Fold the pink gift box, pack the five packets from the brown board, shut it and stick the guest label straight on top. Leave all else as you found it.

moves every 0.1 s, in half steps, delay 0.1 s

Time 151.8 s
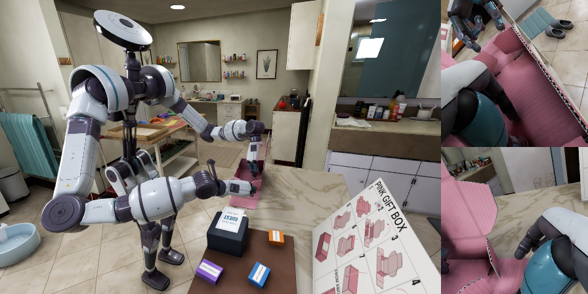C522 R522635441524565572595498469039t521518653i521600655m509554593e374609378 L544641493519598507526488596015t522467653i523418654m509446593e477614595

R523522547t500501500i500498500m500500499
R526514560m500500501 Li497474502
R527510567498500501500
R525506565497500502500m500500501
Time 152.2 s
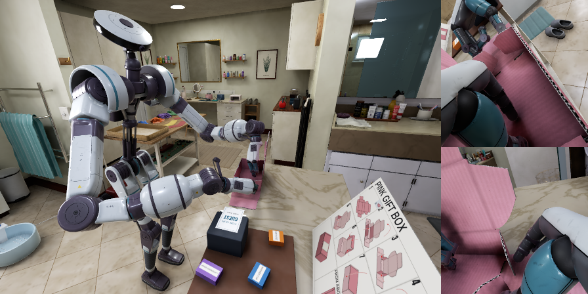C522 R526638451522567571595500470033t521522653i522595655m509554592e380614385 L544641493519598507526488596015t522467653i523418655m509446593e477614595

R525506561494500502500 Li497473502
R524506559494500502500t501499500
R523504557492502503500e535520537
R521504556492502503500
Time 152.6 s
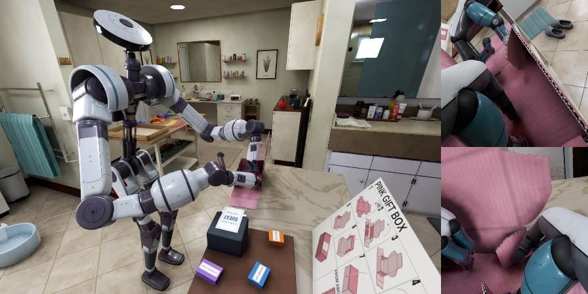C522 R530639463522569569595500470034t521520653i521596655m509554593e387620393 L544641493519598507526488596015t522467653i523418655m509446593e477614595

R518504544i500501500
Li497473501
hold
Rt501498500 Li497473501
